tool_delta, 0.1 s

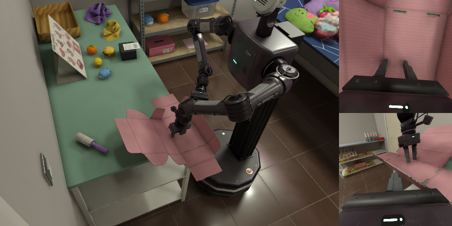R 217 1188 1088, -18 19 -96, -98 0 18, 0. L 94 1218 926, -9 98 20, 91 0 41, 43. Base. Camera 2015, 3 75 66, 100 -4 0

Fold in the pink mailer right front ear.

R492517473500494505501 L496504511499500500501 B500500500
